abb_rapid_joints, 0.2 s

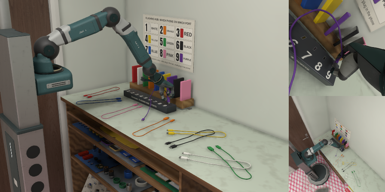R joints 10 62 87 -11 -15, 705 -111 60, 5 -16 -99, 100 2 5, 5, tips 19 33 106, 18 60 108, 6 46 62. Torso joints 741. Base. Camera -550 -1573 732, 56 76 -32, 80 -60 -1
MoveAbsJ [10.3,62.4,87.3,-10.6,-14.5], vmax, fine, tool0;
g_MoveTo 4.7;
Set_thumb [19.0,32.9,106.2];
Set_index [18.3,59.6,108.5];
Set_middle [6.5,45.5,62.3];
Set_torso [741.3];
Set_base [0.0,0.0,0.0];

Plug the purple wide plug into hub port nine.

MoveAbsJ [10.5,63.1,87.0,-11.1,-14.7], vmax, fine, tool0;
g_MoveTo 0.0;
Set_thumb [19.0,37.8,103.2];
Set_index [19.3,53.6,105.5];
Set_middle [6.5,45.5,62.2];
